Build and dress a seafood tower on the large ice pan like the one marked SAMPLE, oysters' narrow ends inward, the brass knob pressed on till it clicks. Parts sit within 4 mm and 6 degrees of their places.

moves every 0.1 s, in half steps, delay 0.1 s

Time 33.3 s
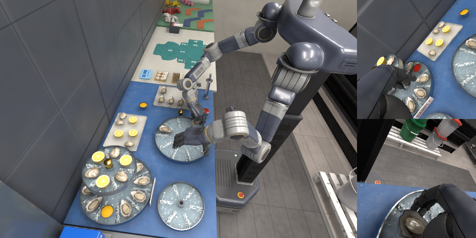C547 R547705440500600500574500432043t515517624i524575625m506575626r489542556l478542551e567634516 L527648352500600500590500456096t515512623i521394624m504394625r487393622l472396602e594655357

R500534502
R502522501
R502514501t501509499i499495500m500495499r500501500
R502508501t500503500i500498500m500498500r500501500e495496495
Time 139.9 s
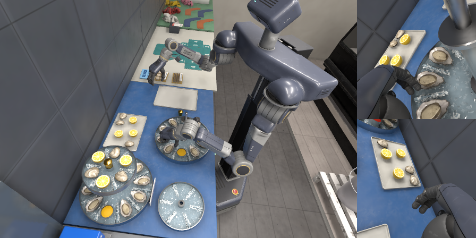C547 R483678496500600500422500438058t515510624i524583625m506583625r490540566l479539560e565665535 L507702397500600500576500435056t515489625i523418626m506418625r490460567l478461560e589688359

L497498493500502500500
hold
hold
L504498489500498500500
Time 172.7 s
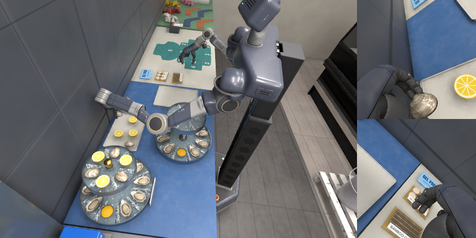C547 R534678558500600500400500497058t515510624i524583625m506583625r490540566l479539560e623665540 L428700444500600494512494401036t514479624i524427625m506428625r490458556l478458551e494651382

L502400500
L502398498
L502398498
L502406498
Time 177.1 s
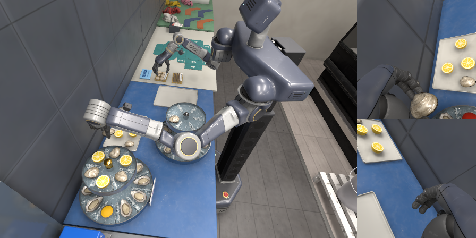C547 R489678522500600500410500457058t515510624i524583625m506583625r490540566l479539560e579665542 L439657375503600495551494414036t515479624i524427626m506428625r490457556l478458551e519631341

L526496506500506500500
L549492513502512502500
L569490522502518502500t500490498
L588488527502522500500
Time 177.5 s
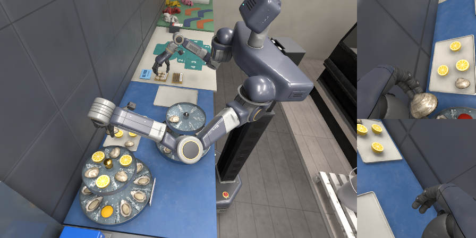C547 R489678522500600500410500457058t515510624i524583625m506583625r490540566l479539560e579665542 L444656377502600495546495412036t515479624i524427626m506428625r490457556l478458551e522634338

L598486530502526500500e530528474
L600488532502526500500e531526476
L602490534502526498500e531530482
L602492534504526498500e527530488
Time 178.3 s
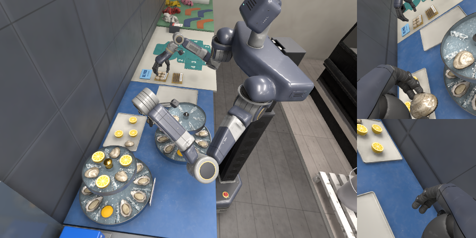C547 R489678522500600500410500457058t515510624i524583625m506583625r490540566l479539560e578665542 L484653390499600498512498401036t515478624i524427626m506428625r490457556l478458551e536646328

L602504532504526498500e529504480
L602506532504526498500e523510489
L602506534502528498500e514518499
L600508534502528498500e510522505
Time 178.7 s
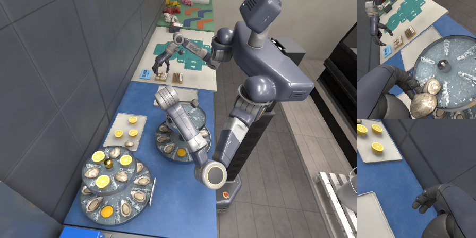C547 R490678522500600500410500457058t515510624i524583625m506583625r490540566l479539560e578665542 L510654398499600500489499401036t515478624i524427626m506428625r490457556l478458551e542648325

L598514532504526498500e512524507
L588516529502522498500i499506498
L574516524502518498500
L553514515502514498500
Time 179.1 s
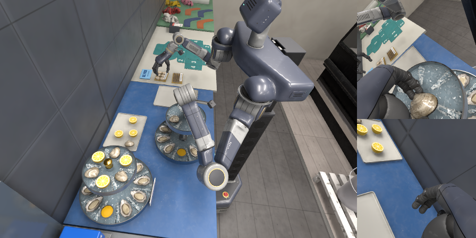C547 R489678522500600500410500457058t515510624i524583625m506583625r490540566l479539560e578665542 L528657405500600501472501404036t515478624i524427626m506428625r490457556l478458551e544653326

L531510508502508500500
L514504503
hold
L502500500500500498500
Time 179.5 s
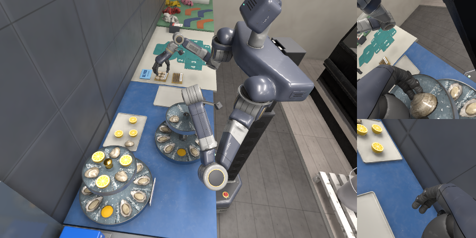C547 R489678522500600500410500457058t515510624i524583625m506583625r490540566l479539560e578665542 L538660408500600502463502407036t515479624i524427625m506428625r490457556l478458551e545656328

hold
L502502500
L500520498500498500500
L500540498500494500500
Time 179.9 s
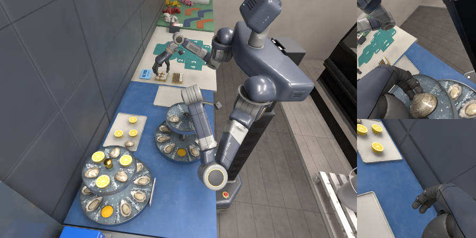C547 R489678522500600500410500457058t515510624i524583625m506583625r490540566l479539560e578665542 L538660408501600502463502407036t515479624i524427625m506428625r490457556l478458551e545656328

L502542498
L502532498
L502522500
L502514500t501493499i499505500m500503500
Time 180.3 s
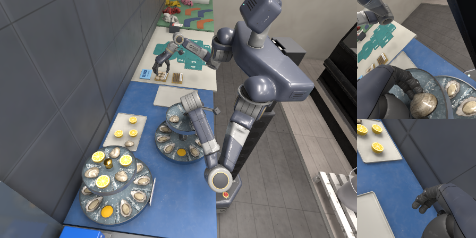C547 R490678522500600500410500457058t515510624i524583625m506583625r490540566l479539560e578665542 L538668408501600502466502406036t515479624i524427625m506428625r490457556l478458551e552663329

L502508500500500502500t500498500i500502500m500501500
L502504498t500501500i500499500m500499500
Lt500502500i500498500m500498500
Lt500502500i500497500m500497500
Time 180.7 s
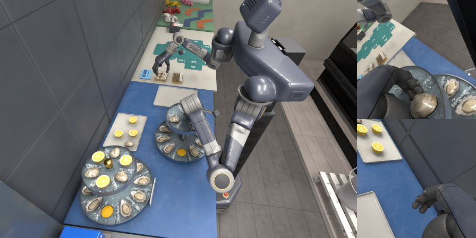C547 R489678522500600500410500457058t515510624i524583625m506583625r490540566l479539560e578665542 L538671408501600502466502406037t515479624i524427626m506428626r490457556l478458551e554665329

Lt500502500
L502500500i500499500r500501502l500501501
R502498498 L502498500m500499500r500502503l500502504
R499500488500496500500 L502492500i499500500r500503504l501503504
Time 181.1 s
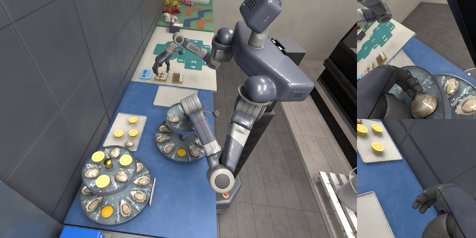C547 R489678522500600500410500457058t515510624i524583625m506583625r490540566l479539560e578665542 L538671408501600502466502406043t514482624i524424625m506425626r490457557l478458551e555665329

R494502474500492500500t500499500i500502500m501502500 L502482498r500501506l501501505e486484493
R485504453500486500500 L502468496500498500500e477474489
R476504431500480500500 L500458492500494500500r500500504l500500503
R471508414500476500500 L492460474500486500500e501468476
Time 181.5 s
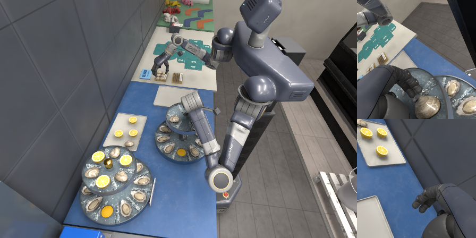C547 R487678516500600500412500452060t515509624i524584625m507585625r490540566l479539560e575665543 L538667408500600502467502406043t514482624i524424625m506424626r490459563l478461557e551661328

R466510402500474500500 L485466453500474500500r500500502l500500502e535462454
R466510398500472502500 L478480431500460500500l501500501e571480454
R468514400500470502500 L473494414500450500500r500500501e594506470
R468516400500470500500 L468504406500444500500e598528492
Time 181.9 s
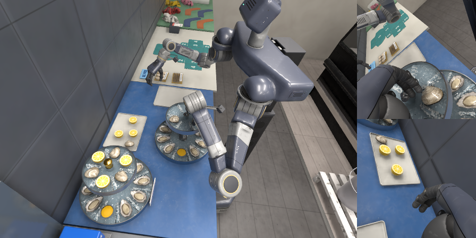C547 R480681496500600500424500435061t515509624i524585625m507585625r490540566l479539560e561664542 L534659398500600501486501401043t514482624i524424625m506424626r490459566l478461559e558655320

R466518402500472500500 L466510404498442500500e588532505
R464522404500472502500 L464514402498442498500
R466524404498472502500 L464516402498442500500
R468526404498472500500e427490460 L466520404498444500500
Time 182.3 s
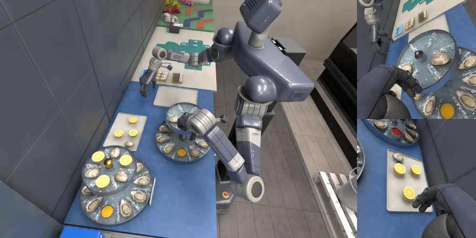C547 R472685474500600501441501419061t515509624i524585625m507585625r490540566l479539560e543662538 L526661377500600501530501405043t514482624i524424625m506424626r490460566l479461559e579661320

R468528404500472500500e427486454 L466524406498444500500
R466530406500472502500e431488446 L466528408498444500500
R466532406498474502500e434490440 L466530408498444500500
R466534408498474502500e438488434 L466532410498444500500
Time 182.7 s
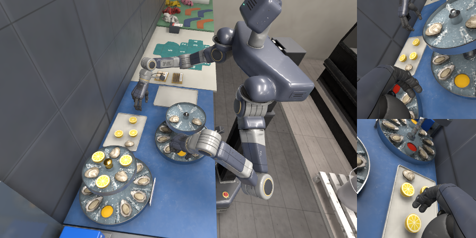C547 R465691454501600501458501409061t515509624i524585625m507585625r490540566l479539560e526659527 L519666358500600501564501423043t514482624i524424625m506424626r490460566l479461559e591666324

R466536410498474502500 L468534412498446500500
R469534416498474502500 L471532422498452500500
R473530424500476502500 L476528435498460500500e504506508
R480522443500484500500 L483518455498472500500e504502502
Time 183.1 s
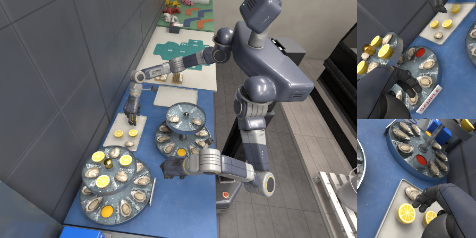C547 R456700431500600500480500402061t515509624i524585625m507585625r490540566l479539560e513656511 L511674335500600501592500460043t514482624i524424625m506424626r490460566l479461559e594669328

R488514463498490500500 L490510475498482502500
R495506484 L497504490
L500500500498498500500
hold
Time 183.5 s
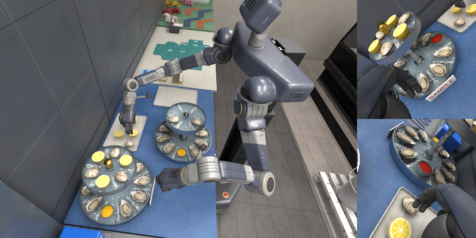C547 R453704421500600500489500401061t515509624i524585625m507585625r490540566l479539560e509654500 L508678328500600500597500474043t514482624i524424625m506424626r490460566l479461559e595670329

hold
hold
hold
L502498504
R502500504 L500498506
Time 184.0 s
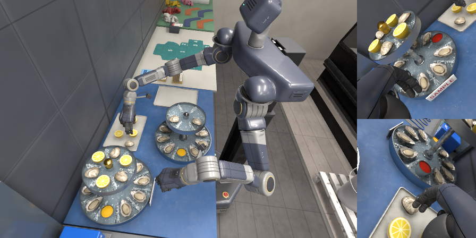C547 R453704422500600500488500401061t515509624i524585625m507585625r490540566l479539560e509655501 L508678328500600500597500475043t514482624i524424625m506424626r490460566l479461559e595670329

hold
hold
hold
R502520504500498500500
R504540504
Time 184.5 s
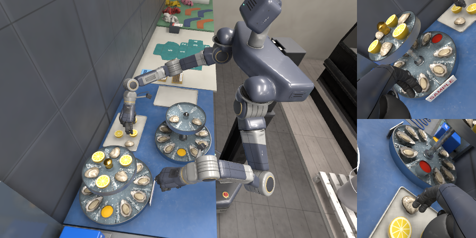C547 R453704422500600500488500401061t515509624i524585625m507585625r490540566l479539560e509655501 L508678328500600500597500475043t514482624i524424625m506424626r490460566l479461559e595670329

R504544502
R502536502500500502500
R502526502
R502516502t500505500i500496500m500496500
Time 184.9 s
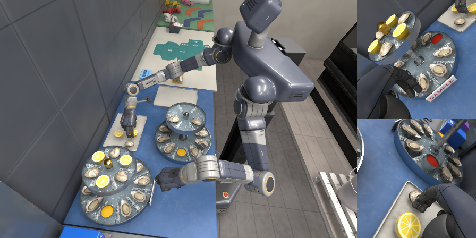C547 R453713422500600500489500401061t515509624i524585625m507585625r490540566l479539560e511658499 L508678328500600500597500475043t515482624i524424625m506424626r490460566l479461559e595670329

R502508502i500495500m500495500
Rt500505500i500495500m500495500
R500500502t500504500i500495500m500495500
R502502502t499504500i500495500m500495500
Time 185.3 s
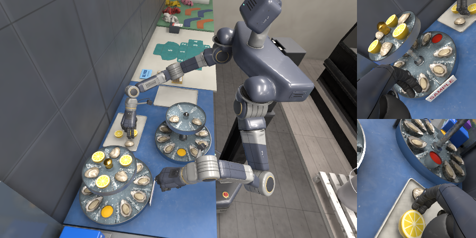C547 R453716422500600500489500401052t516514624i524580625m507581625r490540566l479539560e511659498 L508678328500600500597500475043t515482624i524424625m506424626r490460566l479461559e595670329

R502502500t499504500i500495500m500495500
R502502502t500504500i500495500m500495500
Rt500499500i500499500m500498500
Rt500504499i500499499m500498499l500500499
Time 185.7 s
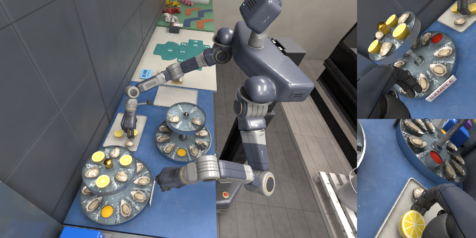C547 R453716422500600500489500401043t515516625i524575626m507575626r490540566l479539560e511659498 L508678328500600500597500475043t514482624i524424625m506424626r490460566l479461559e595670329

Rt501509499i500497500m500497499r500500498l501500498
Rt501511499i500496500m499496499r500500497l501500497
R502498502t501511499i499494500m499495499r500500497
R502490502i499494499m500494499r500500497l501500497
R502482502i499494499r500500497e492488504
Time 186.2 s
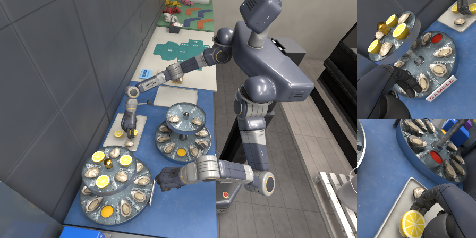C547 R453717422500600500489500401041t515518624i524574626m506575625r490540563l479539557e511659498 L508678328500600500597500475043t514482624i524424625m506424626r490460566l479461559e595670329

R502466500r500500497l501501498
R506450500500498500500r500500497l500500498
R518434497500490500500
R530426494500482500500t500510498r500501498l500500498
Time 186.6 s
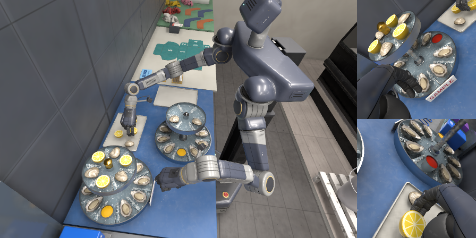C547 R453711422500600500490500401040t515518624i523574626m506574625r491540560l480539555e510656500 L508678328500600500597500475043t514482624i524424625m506424626r490460566l479461559e595670329

R543420489500474500500
R555418487500466500500e482468505
R561418484500462498500r499501499l500501499e480464499
R563418484500460498500e481466491
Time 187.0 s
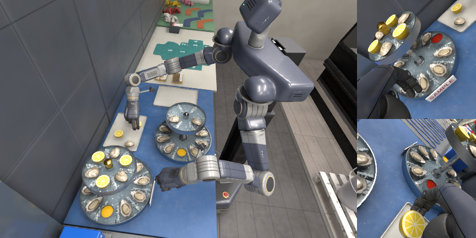C547 R462692419499600500509500400040t515518624i523574626m507574625r491540558l479539552e507651502 L508678328500600500597500475043t515482624i524424625m506424626r490460566l479461559e595670329

R563416482500460500500e481466485
R563418484500460500500t500510499r500501499l500501499e481464481 L502498502
R565420484500460498500e480462475
R565422482500460498500e482462469
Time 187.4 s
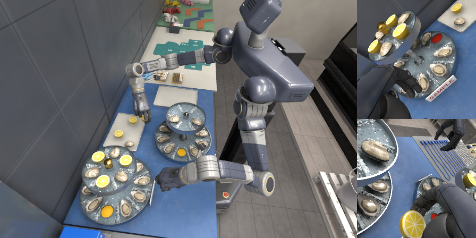C547 R476674415499600500539500408040t515518624i523574626m507574625r490541557l479540551e503643500 L508678328500600500597500475043t514482624i524424625m506424626r490460566l479461559e595670329

R569434482500456498500r500501499l500501500e484466465
R577450481500452500500
R585468479500448500500
R591484476500444500500
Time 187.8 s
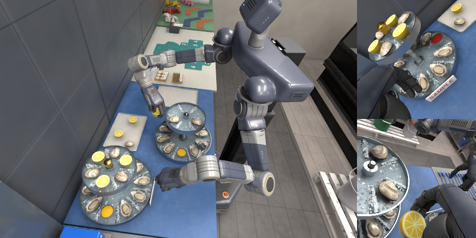C547 R491660411499600500568500427040t515518624i523574626m507574625r490542556l478542551e499636493 L508678328500600500597500475043t515482624i524424625m506424626r490460566l479461559e595670329

R595496474500442498500e496492442
R593500474502442498500e500492440
R585500479500446500500e499478446
R573502481500454500500e499474456
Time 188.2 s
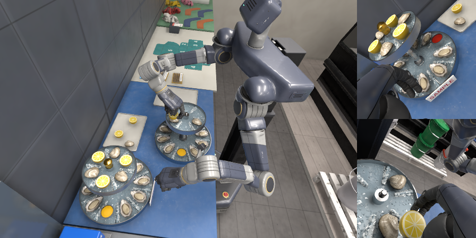C547 R512658405500600500593500463040t515518624i523574626m507574625r490543556l478542551e499634480 L508678328500600500597500475043t514482624i524424625m506424626r490460566l479461559e595670329

R551502489500470500500
R530502494500482500500
R514500499500492498500
hold
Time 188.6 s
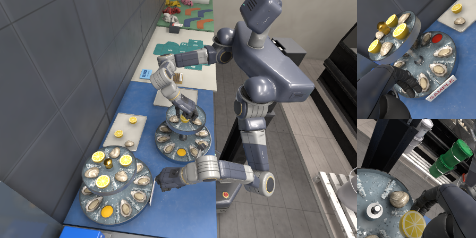C547 R523658401499600500599501488040t515518624i523574626m507574625r490543556l478542551e499631472 L508678328500600500597500475043t515482624i524424625m506424626r490460566l479461559e595670329

hold
hold
R506522502
R508544502
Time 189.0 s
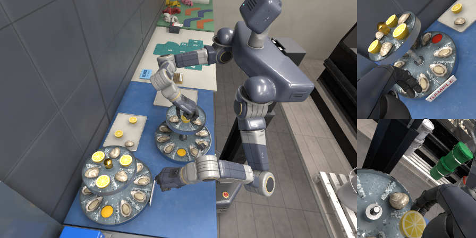C547 R524658401500600500599500489040t515518624i523574626m507574625r490543556l478542551e499631472 L508678328500600500597500475043t514482624i524424625m506424626r490460566l479461559e595670329

R506542502
R502532504
R500522504
R500514502t500508499i500496499m500496499e500502502
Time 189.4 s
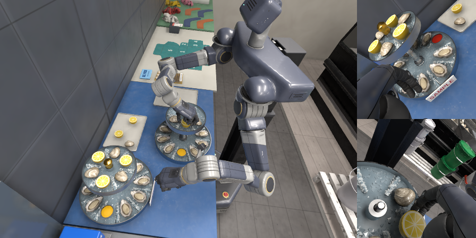C547 R525667401500600500599500489040t515518624i523574626m507574625r490543556l478542551e500637473 L508678328500600500597500475043t515482624i524424625m506424626r490460566l479461559e595670329

R502508502t500503500i500499500m500499500e498496502
Rt500499500i500501500m500501500
R502500502t500498500i500502500m500502500
Rt500497500i500503500m500503500
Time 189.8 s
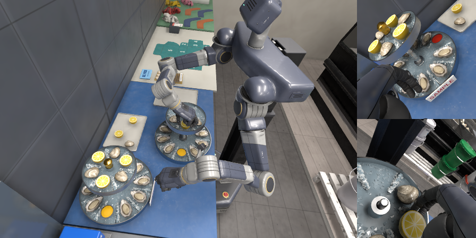C547 R524669401500600500599500489042t515517625i524574626m507575626r490543556l478542551e500637474 L508678328500600500597500475043t515482624i524424625m506424626r490460566l479461559e595670329

Rt500496500i500504500m500504500
Rt500496500i500506500m500506500r500500503l501498502
Rr500499504l501497503
Rr500498507l500499504
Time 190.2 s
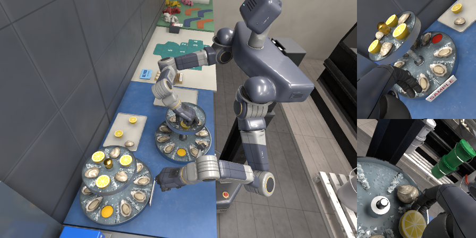C547 R524669401500600500599500489053t515512625i524580626m507581626r490542558l479540552e500637473 L508678328500600500597500475043t514482624i524424625m506424626r490460566l479461559e595670329

R502498502r500499504l500499503
R502490502r500500503
R502480504r500500502l500500502
R498468504l500500502
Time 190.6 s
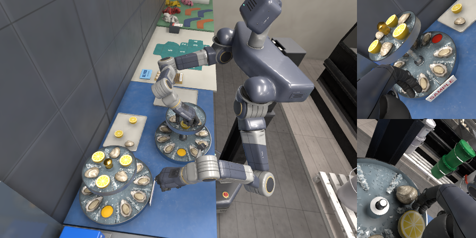C547 R524668401500600500599500489055t515512625i524582626m507582626r490541563l478539556e500637473 L508678328500600500597500475043t514482624i524424625m506424626r490460566l479461559e595670329

R492458502500506500500t500502500i500499500m500499500r500499503l501500503
R474460504498518498500t500501500r500500502
R450470505498528498500r500500501
R426486507498542496500l500500501e494492534
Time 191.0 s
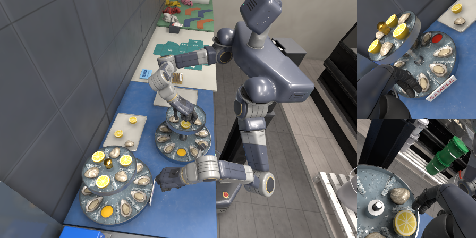C547 R520660401501600499598499480054t515513625i524581626m507582626r490540566l479539559e499633474 L508678328500600500597500475043t515482624i524424625m506424626r490460566l479461559e595670329

R408504508498554496500e497502546
R402520508498556496500e501512544
R406532508498556494500e502516538
R410546508496554496500e506524536
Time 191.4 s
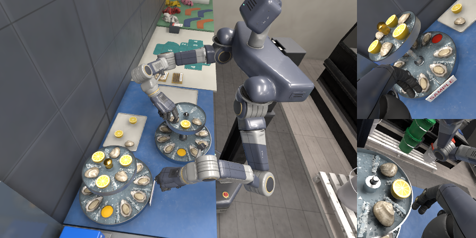C547 R499662402504600497582495443053t515513625i524581626m507581626r490540566l479539560e499634483 L508678329500600500597500475043t515482624i524424625m506424626r490460566l479461559e595670329

R416558507496550498500e508528530
R420566507496546498500
R422570507496546498500
R424572505496546500500
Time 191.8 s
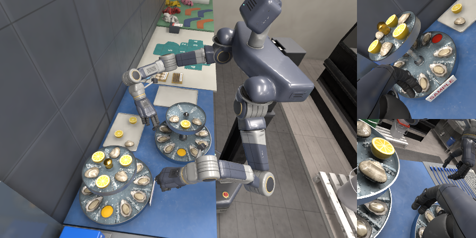C547 R480676403505600493554491417053t515513625i524581626m507581626r490540566l479539560e500640490 L508678328500600500597500475043t514482624i524424625m506424626r490460566l479461559e595670329

R424572505496544500500
R424570507494544500500e512528503
R426568507494546500500e510524501
R430566506496544500500e510522493
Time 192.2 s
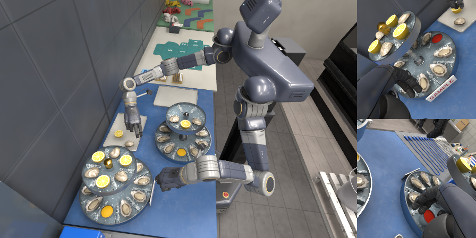C547 R463692404503599488522488403053t515513625i524581626m507581626r490540566l479539560e503647491 L508678328500600500597500475043t514482624i524424625m506424626r490460566l479461559e595670329

R438560504496538502500
R454544503496528502500
R470528502498518502500
R486512501498510502500
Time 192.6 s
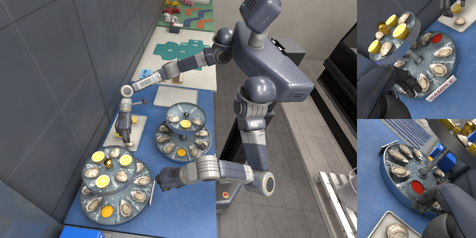C547 R450704405500599485497485401053t515513625i524581626m507581626r490540566l479539560e505652489 L508678328500600500597500475043t514482624i524424625m506424626r490460566l479461559e595670329

hold
hold
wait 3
R504498500
hold
